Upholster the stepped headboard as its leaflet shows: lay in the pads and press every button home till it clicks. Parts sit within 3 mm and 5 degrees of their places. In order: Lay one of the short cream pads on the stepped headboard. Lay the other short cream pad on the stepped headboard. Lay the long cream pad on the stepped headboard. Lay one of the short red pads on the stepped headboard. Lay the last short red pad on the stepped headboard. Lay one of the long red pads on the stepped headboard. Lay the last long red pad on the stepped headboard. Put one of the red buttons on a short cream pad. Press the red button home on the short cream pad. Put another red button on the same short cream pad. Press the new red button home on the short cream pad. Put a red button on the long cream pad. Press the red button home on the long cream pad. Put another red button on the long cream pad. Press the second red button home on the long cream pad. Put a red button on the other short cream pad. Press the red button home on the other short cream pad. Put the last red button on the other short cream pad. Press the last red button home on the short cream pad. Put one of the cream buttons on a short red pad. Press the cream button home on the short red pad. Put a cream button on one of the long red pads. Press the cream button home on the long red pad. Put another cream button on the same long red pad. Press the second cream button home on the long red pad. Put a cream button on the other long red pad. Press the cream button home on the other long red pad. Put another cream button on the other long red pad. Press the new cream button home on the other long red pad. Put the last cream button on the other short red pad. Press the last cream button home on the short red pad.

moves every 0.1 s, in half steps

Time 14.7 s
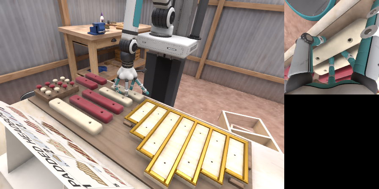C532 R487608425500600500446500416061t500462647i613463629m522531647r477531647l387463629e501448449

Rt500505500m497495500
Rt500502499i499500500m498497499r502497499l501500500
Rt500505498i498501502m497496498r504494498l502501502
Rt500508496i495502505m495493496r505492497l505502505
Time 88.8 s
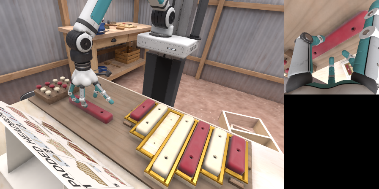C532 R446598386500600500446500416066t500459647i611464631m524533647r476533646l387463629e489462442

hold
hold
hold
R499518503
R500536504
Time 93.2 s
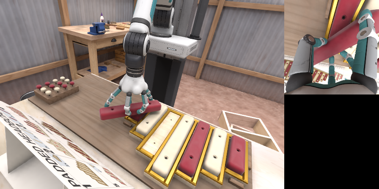C532 R499592368499600500538500408052t500467646i598467641m520528646r480528646l404468641e515455436

R567498479499466498500
R567498479500466500500l506503504
R567498479500464500500
R565498480499464498500
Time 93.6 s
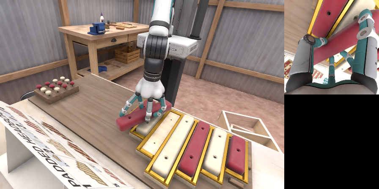C532 R514592362499600500562500422052t500467646i598467641m520528646r480528646l404468642e522456433

R565498480499464498500l504502502
R565500480500466500500
R561504480500468500500
R552508486499472498500
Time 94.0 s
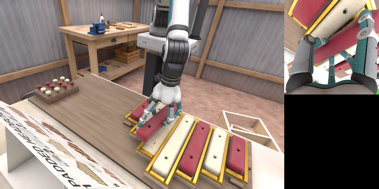C532 R528593358499600500580501440052t500467646i598467641m520528646r480528646l404468642e529458430

R534512490499482498500m497492497l506503503
R518514495500490500500
R509508499
hold
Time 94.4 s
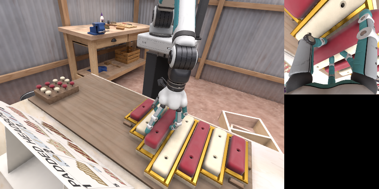C532 R532596356499600500584501446052t500467646i598467641m520528646r480528646l405468642e532461428

R499496503499500498500
hold
hold
R499508503
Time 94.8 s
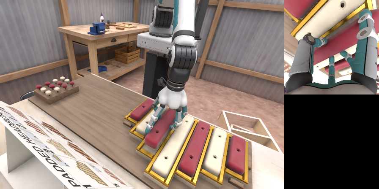C532 R532596356500600500584500446052t500467646i598467641m520528646r480528646l405468642e532461428

R499516503
R498520501
R498518501
R499516503
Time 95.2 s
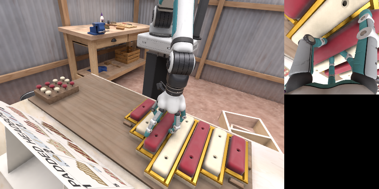C532 R532601356500600500584500446052t500467646i598467641m520528646r480528646l405468642e532463426

R499514503
R499510503
R499508503
R499506503
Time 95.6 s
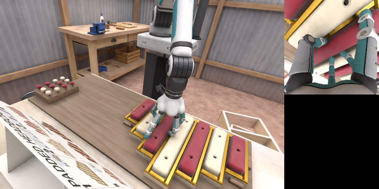C532 R532604356500600500584500446052t500466646i598467641m520528646r480528646l405468642e532465425

hold
R499502503
hold
hold
R499498503500500500500
Rm498492498r502492498l506503503
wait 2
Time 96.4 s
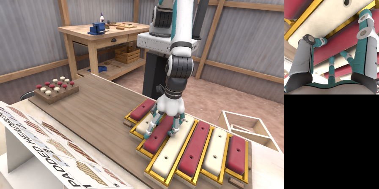C532 R532604356500600499584500446052t500466646i598467641m520528646r480528646l405468642e531465425

Rt500507498i497502502m498493498r502493498l504502502
Rt500503499i498501501m499497499r501497499l502501501
Rt500500499i500501500m500501500r500501500l500500501
Rt500499500i500501500l500500501
Ri500500501m501501500r499501500l501501500
Rt500499500l501501500
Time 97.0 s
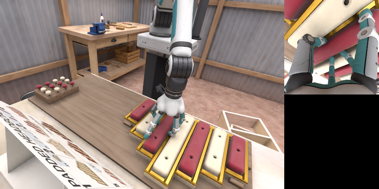C532 R532604356500600499584500446055t500465647i598467640m521529647r480529646l404468642e531465425

Rt500498500m502502500r498502500
Rt500497500m503502500
Rt500497500i501500499m503503500r497503500
Rt500497500l501501501
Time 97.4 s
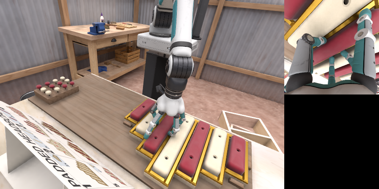C532 R532604356500600500584500446057t500464646i598466641m522530646r479530646l404468641e531465425

Rt500497500i500500499
R501496502t500495500i499500500m503504500r497504500
R501488502t500494501m503505501r497505501
R497468502
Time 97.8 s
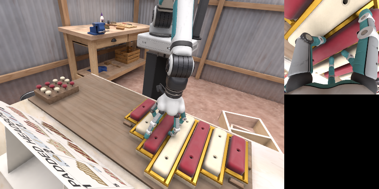C532 R532603356500600500584500446062t500461646i597467641m524531646r477531646l405469642e532464426

R490446506t500497501i514497490m501503501r498503501l483495488
R462444515t500504500i515497489m497497500r502497500l482495487
R429456526t500509500m494493500r505492500
R409474532t500512500m493490500r507490500
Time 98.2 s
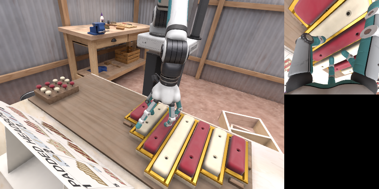C532 R524592359500600499584499446060t500463647i611464631m522531647r477531647l389464631e527457432

R403488533t500512500m493490500r507490500
R401496535501500502500t500511500m493490500r507491500
R399498536t500505500i501500499m497496500r503496500
R401498535t500503500m497496500r503496500
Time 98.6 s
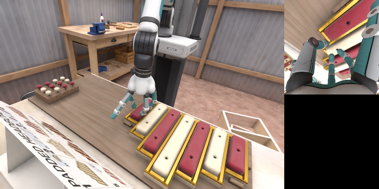C532 R502591367500600500584500446034t500476647i612464630m515520647r485521647l388464629e517454436

R402498536t500504499i499500501m498497499r502497499l501500501
R402498536t500501500i500499500m499499500r501499500l499500500
R400498537m499499500r501499500
R401500535
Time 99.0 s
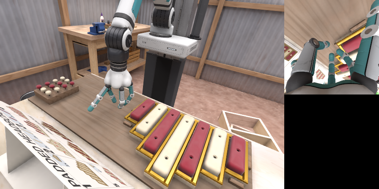C532 R480590374500600500584500446030t500478646i613463629m514519647r486519647l387464629e507454439

R401500535i500501500
R402498536l499499499
R401498535
R401498535
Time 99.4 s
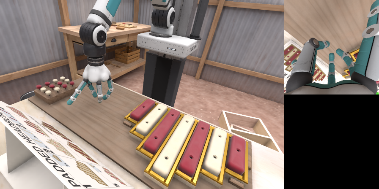C532 R458591382500600500584500446029t500477647i612464629m513518647r487518647l388463630e496456443

R401498535
R402498536
R402500536
R401500535
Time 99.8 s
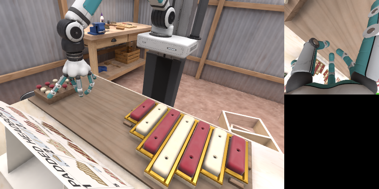C532 R439590388500600500584500446029t500477647i613464629m513518647r487518647l387463629e486460446

R401500535
R401498535
R402498536
R402500536
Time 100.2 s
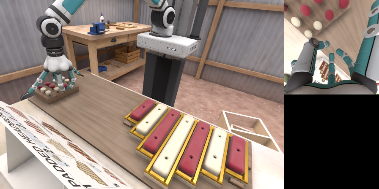C532 R416590395500600500584500446029t500477647i613464629m513518647r487518647l387463629e475467450

R401500535
R401498535
R401500535
R410502534
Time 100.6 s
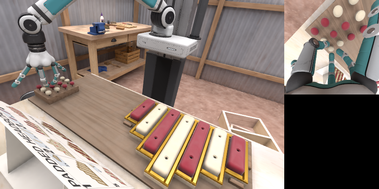C532 R392590404500600500584500446029t500477647i613464629m513518647r487518647l387463629e465478453

R423504528
R444506519
R464510514
R482506509
